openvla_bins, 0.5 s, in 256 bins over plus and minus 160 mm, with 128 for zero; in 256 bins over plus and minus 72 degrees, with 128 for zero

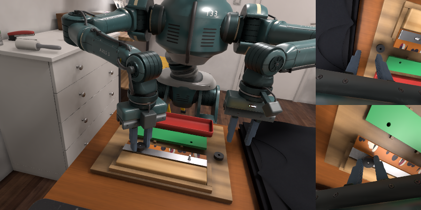R -46 102 543, -8 88 46, 87 -16 46, 26. L 210 86 542, -8 88 46, -98 -16 14, 35. Base. Camera 400, 8 -88 -46

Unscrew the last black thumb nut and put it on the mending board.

128 128 128 120 218 175 94 128 128 128 128 128 128 80 128 128 128
